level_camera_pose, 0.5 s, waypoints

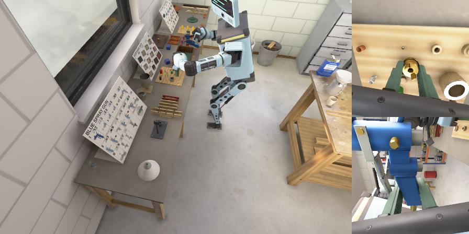R 192 1034 1653, -11 8 -99, -24 97 10, 28. L 20 1248 1487, 0 100 0, -41 0 -91, 27. Base. Camera 2079, 0 79 61, 100 -1 0
R548758663489508401476597510028 L505812622500600500459500409027 B500500500

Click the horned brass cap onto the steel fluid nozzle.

R548758663489508401476597510000 L506804623500600500457500410000
